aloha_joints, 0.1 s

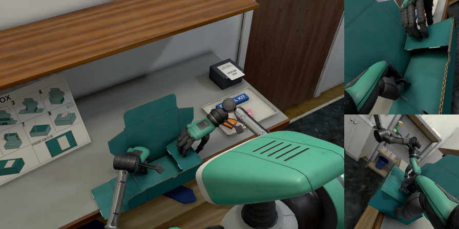R joints 42 33 -22 90 94 -85 -63, 503 -116 74, 0 35 -94, 1 94 35, 45, tips 15 17 125, 21 77 126, 4 77 125, -12 78 121, -27 80 109. L joints 41 26 -34 105 42 -72 -3, 544 61 43, 9 -4 -100, -73 68 -9, 0, tips 11 -45 120, 16 -56 124, 7 -45 60, -10 -43 56, -22 -42 51. Torso joints 212. Base. Camera -205 362 1110, 62 -35 -70, -50 -87 -1
[0.711, 0.460, -0.587, 1.831, 0.726, -1.261, -0.044, 0.00, 0.011, -0.045, 0.120, 0.016, -0.056, 0.124, 0.007, -0.045, 0.060, -0.010, -0.043, 0.056, -0.022, -0.042, 0.051, 0.728, 0.567, -0.377, 1.576, 1.642, -1.480, -1.096, 0.47, 0.015, 0.017, 0.125, 0.021, 0.077, 0.126, 0.004, 0.077, 0.125, -0.012, 0.078, 0.121, -0.027, 0.080, 0.109, 0.212, 0.000, 0.000, 0.000]

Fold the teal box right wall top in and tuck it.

[0.706, 0.453, -0.588, 1.784, 0.753, -1.253, -0.065, 0.00, 0.019, -0.070, 0.106, 0.023, -0.025, 0.105, 0.007, -0.045, 0.063, -0.011, -0.042, 0.056, -0.021, -0.041, 0.051, 0.739, 0.553, -0.384, 1.545, 1.645, -1.484, -1.112, 0.45, 0.015, 0.017, 0.124, 0.021, 0.075, 0.126, 0.004, 0.076, 0.125, -0.012, 0.077, 0.121, -0.027, 0.080, 0.109, 0.211, 0.000, 0.000, 0.000]
